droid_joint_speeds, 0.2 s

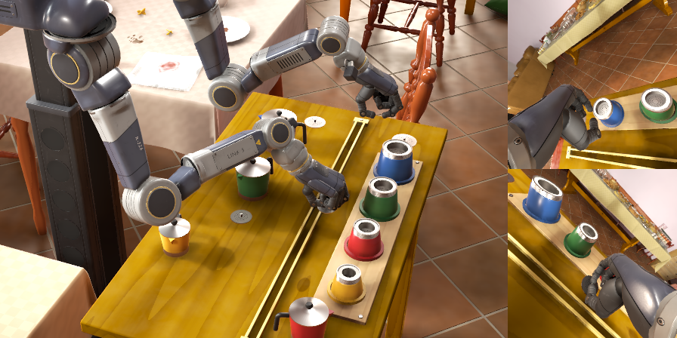R joints 8 29 -67 81 -4 -65 52, 487 53 48, 6 2 -100, 98 21 6, 0, tips 18 37 106, 19 54 107, 7 44 64, -9 41 57, -22 41 52. L joints 10 24 -7 99 -9 -87 18, 538 267 173, 1 1 -100, -92 -38 -1, 6, tips 17 -32 106, 18 -62 108, 6 -43 74, -9 -41 66, -21 -39 60. Torso joints 645. Base. Camera 825 -1300 1159, -29 76 -59, 93 36 0

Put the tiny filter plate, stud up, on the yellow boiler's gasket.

[0.85, 0.05, -0.09, 0.25, 0.50, 0.15, -0.82, 1.00, 0.000, 0.000, 0.000, 0.000, 0.000, 0.000, 0.000, 0.005, -0.002, -0.005, 0.003, -0.003, 0.000, 0.000, 0.000, 0.51, -0.11, 0.23, -0.49, 0.56, 0.79, -0.88, 0.94, 0.000, 0.000, 0.000, 0.000, 0.000, 0.000, 0.000, 0.000, 0.000, 0.000, 0.000, 0.000, 0.000, 0.000, 0.000, -0.004, 0.000, 0.000, 0.00]
